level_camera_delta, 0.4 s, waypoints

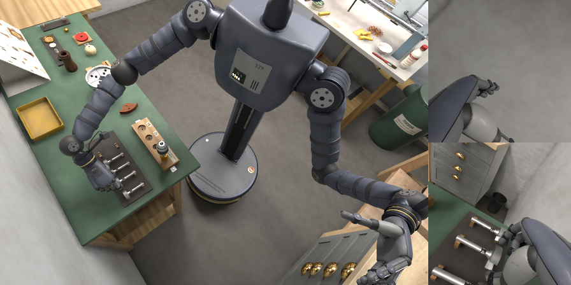R -278 918 280, 19 98 4, 62 -9 -78, 33, tips 15 14 124, 15 80 125, 7 43 74, -10 40 66, -22 39 60. L 334 450 30, -100 -4 4, 3 23 97, 96, tips 15 12 123, 21 -106 124, 4 -106 125, -13 -107 122, -28 -104 102. Base. Camera 962, 10 88 46, 99 -12 0

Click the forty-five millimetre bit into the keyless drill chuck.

R501506500500500500499t500500500i500500500m500500500r500500500l500500500 L500500500 B500500500
